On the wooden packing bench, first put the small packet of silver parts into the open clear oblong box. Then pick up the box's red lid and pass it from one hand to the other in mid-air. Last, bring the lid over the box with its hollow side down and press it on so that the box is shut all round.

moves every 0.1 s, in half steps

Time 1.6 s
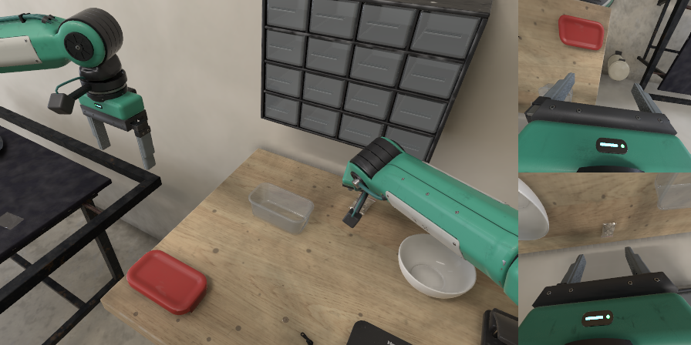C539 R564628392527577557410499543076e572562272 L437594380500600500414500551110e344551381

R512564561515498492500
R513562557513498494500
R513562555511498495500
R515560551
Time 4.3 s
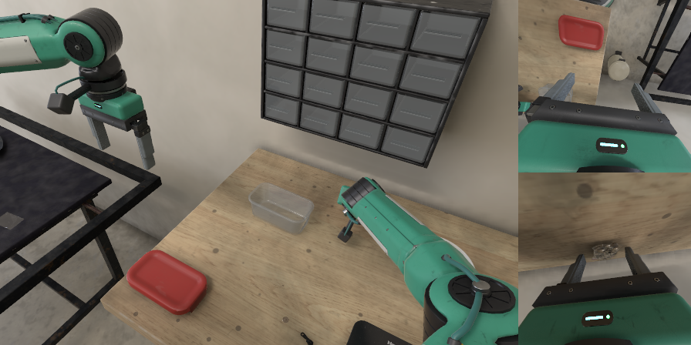C539 R572660416530570565409500542076e557587292 L437594380500600500414500551110e344551381

hold
R499498496500500500460
R499498496500500500460
R499498496500500500460
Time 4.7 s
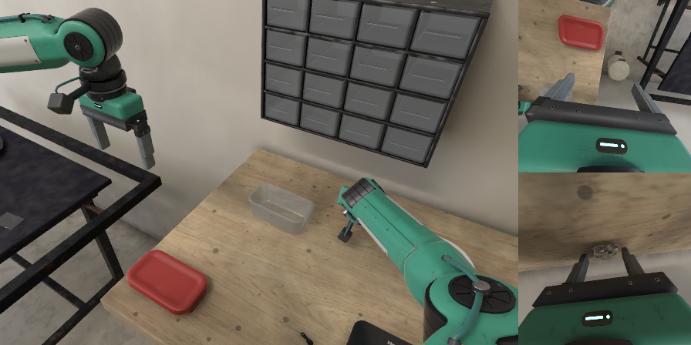C539 R572660415530570565409500541053e557587292 L437594380500600500414500551110e344551381

R500496498502500500460
R500496498502500500490
R499498496500500500492
hold
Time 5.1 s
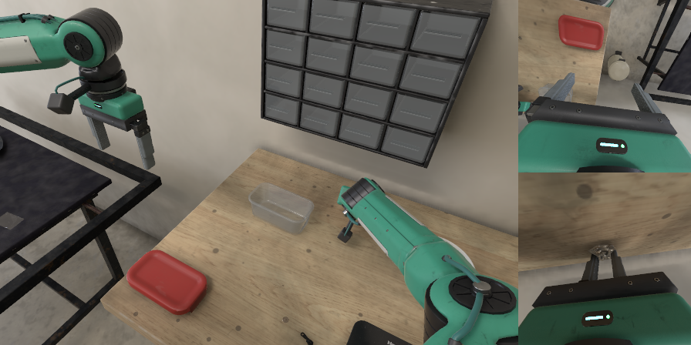C539 R572660416530569566409500541013e557587292 L437594380500600500414500551110e344551381

hold
hold
hold
hold
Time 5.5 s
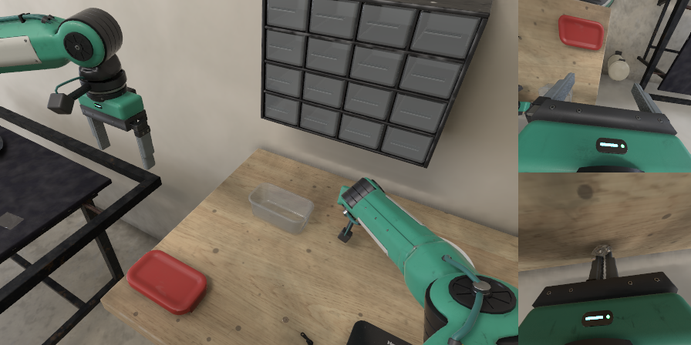C539 R572660416530569566409500541006e557587292 L437594380500600500414500551110e344551381

hold
R499498496500500500505
hold
hold
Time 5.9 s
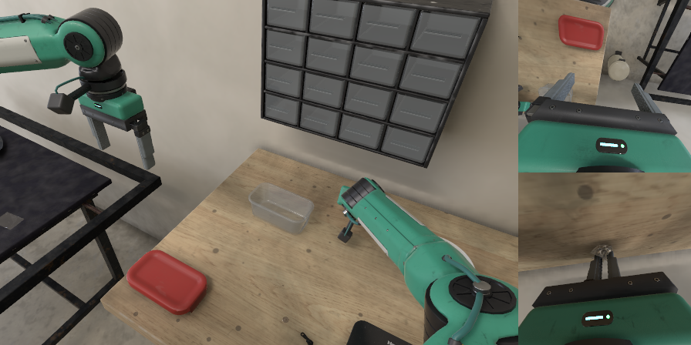C539 R572660415530570565409500541011e557587292 L437594380500600500414500551110e344551381

R500498498500500500497
hold
R493488491
R483466478500502500500
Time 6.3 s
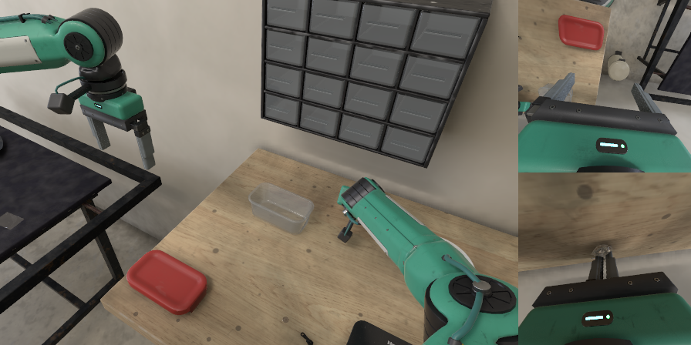C539 R571659415530570565409500541006e557586292 L437594380500600500414500551110e344551381

R473442465500506502500
R462426456498508502500
R450418454497514504500e520442481
R440420457495526511500
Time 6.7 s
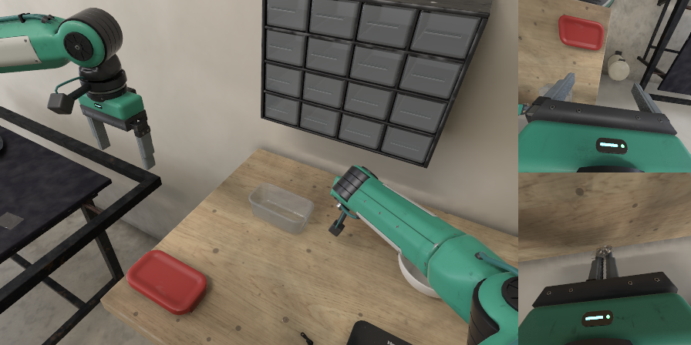C539 R564645407532571563412499547006e563576286 L437594380500600500414500551110e344551381

R431430464494538515500
R426448473490548517500
R425462483490554519500
R426474491491556521500
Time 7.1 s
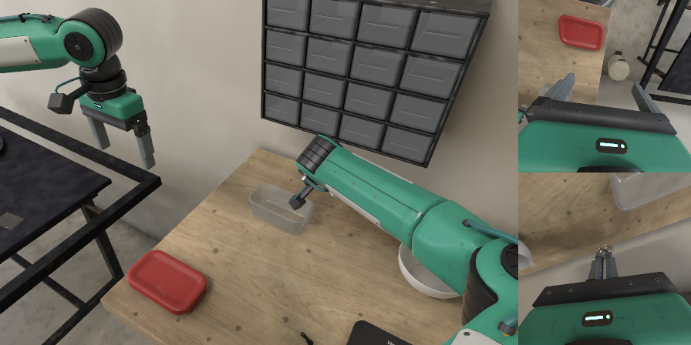C539 R549633402541578547432492573006e559569291 L437594380500600500414500551110e344551381

R429482497491558521500
R434488500489558522500
R434492502489556522500
R436494502491556521500
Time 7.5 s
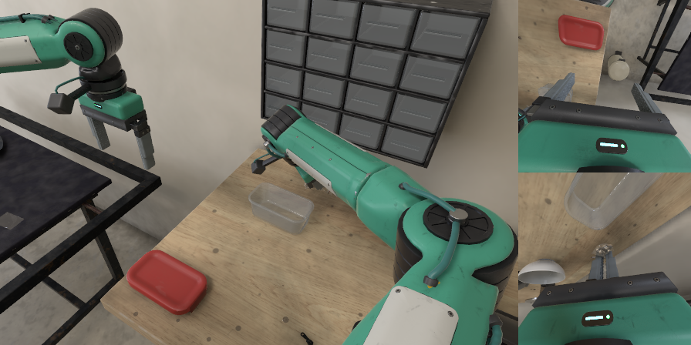C539 R535631403543587523469490595006e545569304 L437594380500600500414500551110e344551381

R436496502493556521500
R436496502493554521500
R438496502490552519500
R442496503492548517500
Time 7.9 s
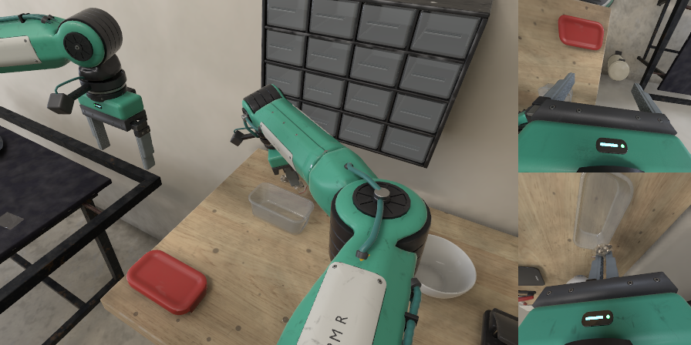C539 R521631404534594501510495599006e530571314 L437594380500600500414500551110e344551381

R452496502494540515500
R466496500495528511500
R482496498499516506500
R492496497500508502500
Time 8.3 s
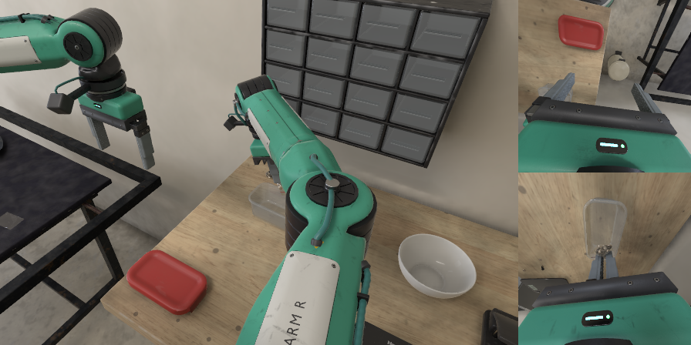C539 R513630405525596491533500595006e520573318 L437594380500600500414500551110e344551381

hold
hold
R501498496
hold
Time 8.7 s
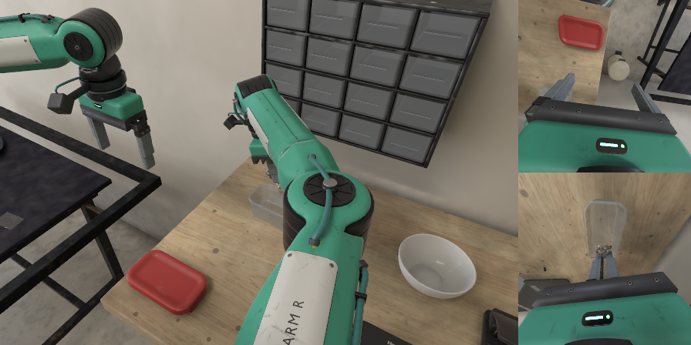C539 R513630405525596491534500594006e519573319 L437594380500600500414500551110e344551381

hold
R503498494
hold
hold
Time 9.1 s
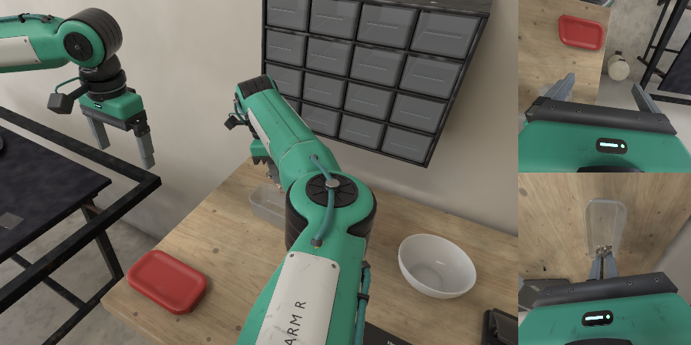C539 R513630405525596491534500594006e520573318 L437594380500600500414500551110e344551381

hold
R503524496
R507554493500500502500
R509576493
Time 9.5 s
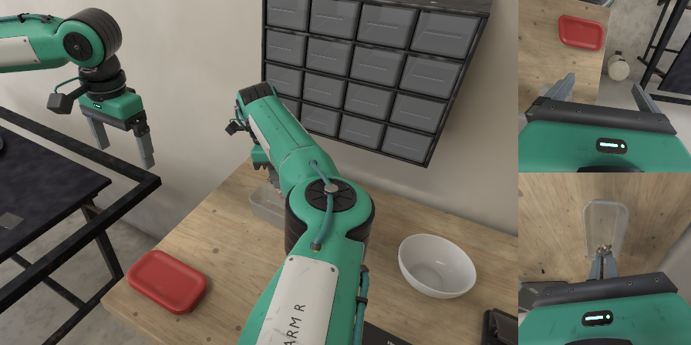C539 R514636405524597491534500594006e520576318 L437594380500600500414500551110e344551381

R509580493
R507572493
R507556493
R505544493
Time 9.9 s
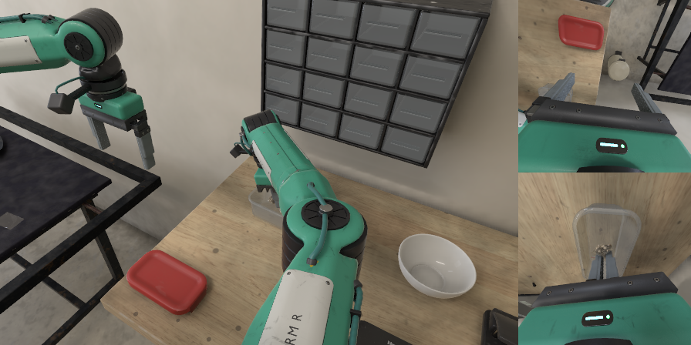C539 R515651404524597491534501594006e519584318 L437594380500600500414500551110e344551381

R505532495
R503518496
R501504496502502500532
hold
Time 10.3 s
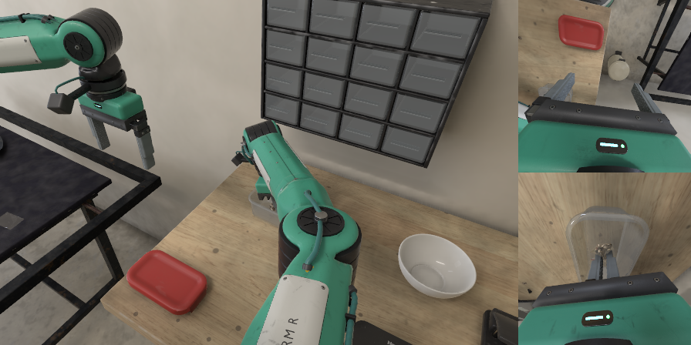C539 R516656404524597491534500594018e518586318 L437594380500600500414500551110e344551381

hold
hold
hold
hold
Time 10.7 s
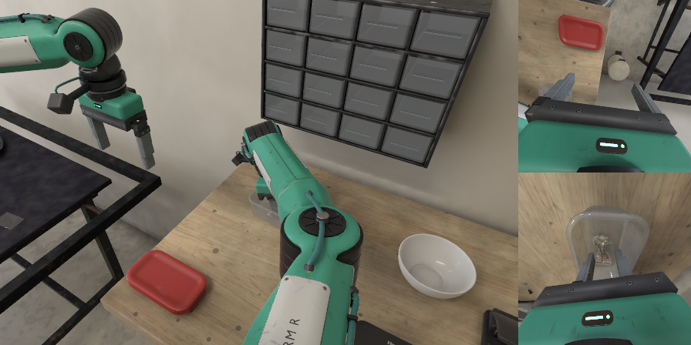C539 R516656404524597491534500594038e519586318 L437594380500600500414500551110e344551381

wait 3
R499496496
hold
R499498496
hold
R499494496 L502498498500502500500
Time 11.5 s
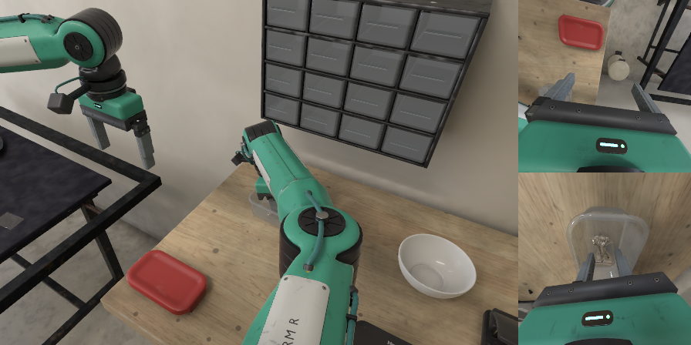C539 R516656404524597491534500594038e518586318 L437594380500600500414500551110e344551381

R498468496 L510500499500514498500
R494440499 L520504499502528498500
R490412499 L528506500501542496500
R485398496500500502500 L532506500501552496500
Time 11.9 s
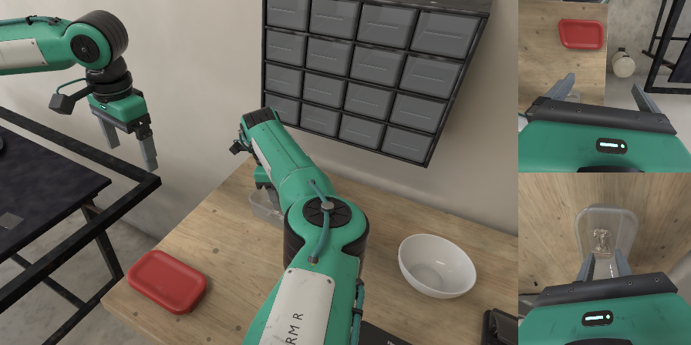C539 R514645405524597492534500594038e520580318 L440595381502600500425502566110e347552382

R475400479503500510500 L534506502499556496500
R462418454507502519540 L536506501501558496500e530508510
R453452429512506531540 L538508499501558494500e527508509
R444482410517508540540 L538508499501558494500e527510509
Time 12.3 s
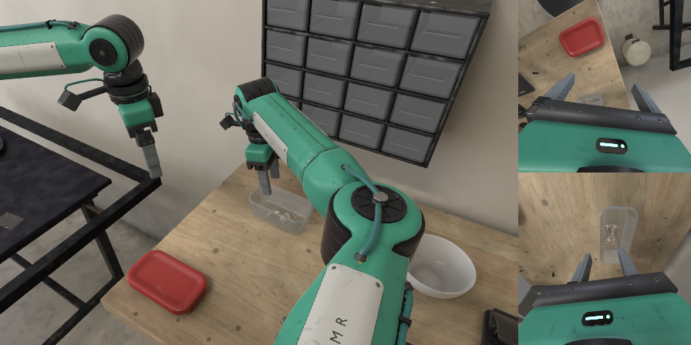C539 R507629397512599497536498593061e534573312 L447597382505600499459503591110e353554384

R439500399518508544540 L536508501501556496500
R437504399518508544531 L534506502501556496500
R435504399518508544500 L534508502499558494500
R437504401518508544500 L534508502499556494500
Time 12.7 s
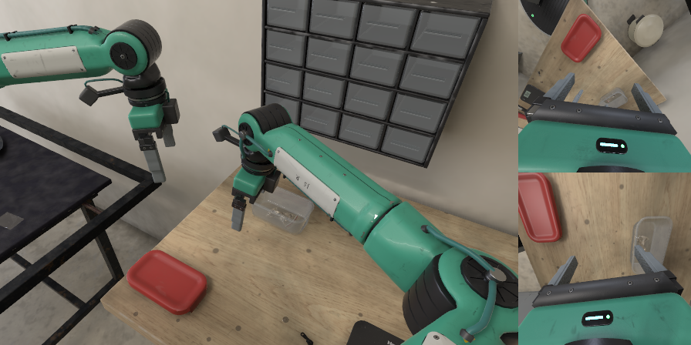C539 R494629378483598512542496591110e555583295 L455599382508600496500504600110e358557386

R435506401518508544500 L534508502501556494500
R435512403518508544500 L534508500501556494500e531506506
R434520408515506542500e535584415 L534508502501556496500e535506506
R433530414515506538500 L533506502501556496500
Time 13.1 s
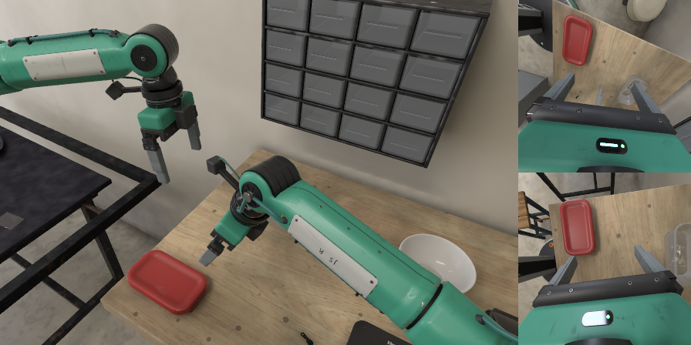C539 R480631358456586526548497588110e566598276 L462601383509599493540503592110e365559387

R436538426512504533500 L530508500501550496500
R444540441511504525500 L524506501501542496500
R459536461506502517500 L518504502501532496500
R473528475503502510500 L512502500500522498500
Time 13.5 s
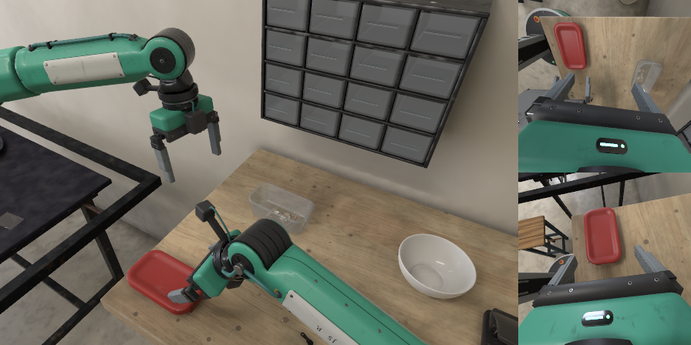C539 R469639346442574534551499586110e567611265 L468602383509599490567501574110e371562388

R484516488 L506500499500512498500
hold
hold
R500498498
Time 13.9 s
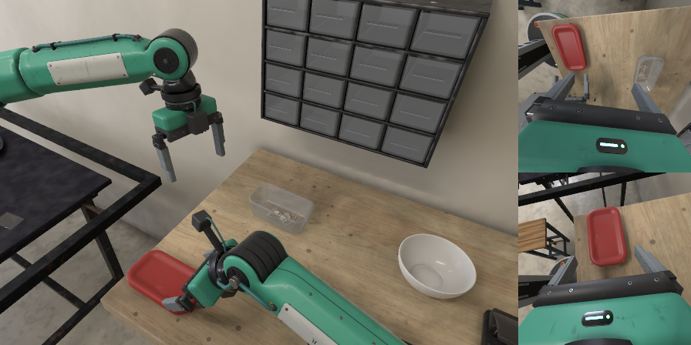C539 R467641345441573535551500586110e567613264 L469602384510599490571501571110e372562388

hold
hold
R500500500 L498496496
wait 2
L499498496
hold
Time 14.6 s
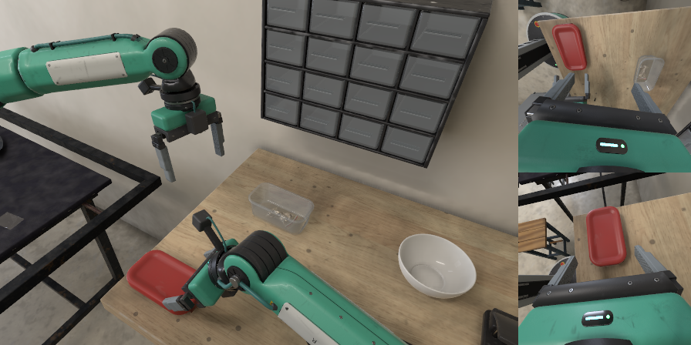C539 R467642345441573535551500586110e567613264 L469602383510599490571501571110e371562388

hold
R493526505
R487552510
R483564512
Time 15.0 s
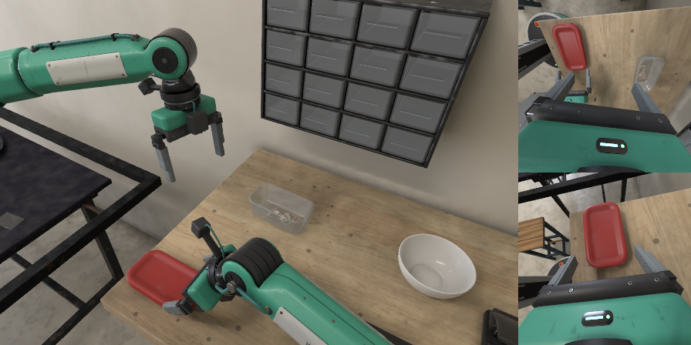C539 R465649347441573535551500586110e565616264 L469602383510599490571501571110e371562388

R481558510
R483550508
R487536506
R492518501
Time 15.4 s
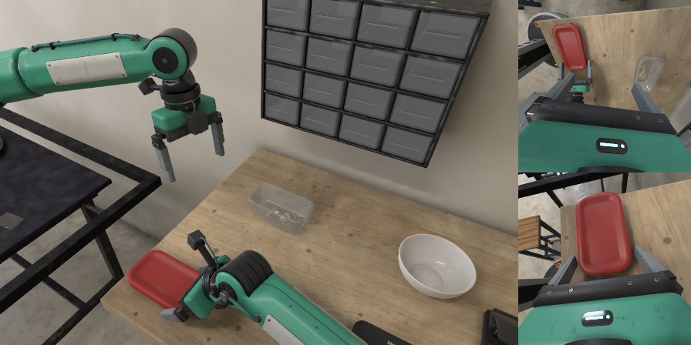C539 R462659349441573535551500586110e561622265 L469602383510599490571501571110e371562388

R498504498
hold
R500498498500500502476
hold
hold
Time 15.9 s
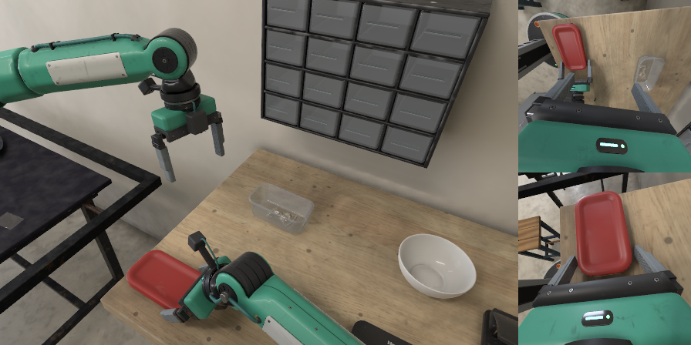C539 R462659349441573535551500586110e561623265 L469602383510599490571501571110e371562388

hold
hold
hold
hold
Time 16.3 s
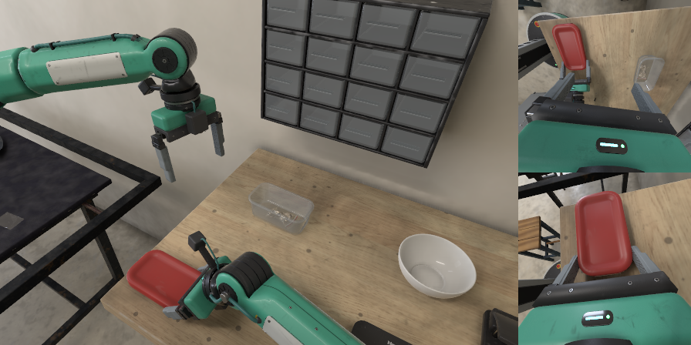C539 R462659349441573535551500586097e561623265 L469602383510599490571501571110e371562388

hold
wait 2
R508472503
R519444510500502500500
R535422520500504500500
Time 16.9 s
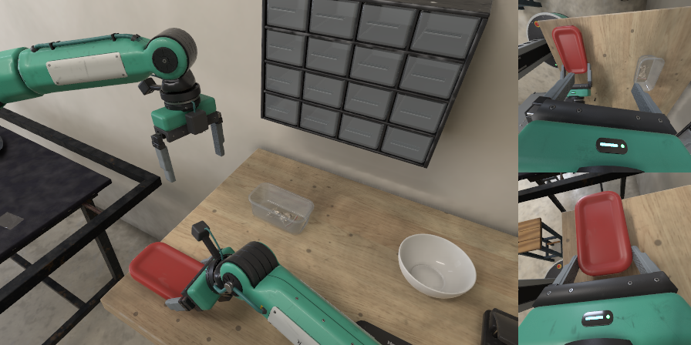C539 R465651350441573535552500585097e562620266 L469602383510599490571501571110e371562388

R548416528500506500500e524446511
R563422538500508500500
R577436549500510500500 L504498499
R585450554500514502500 L527506503
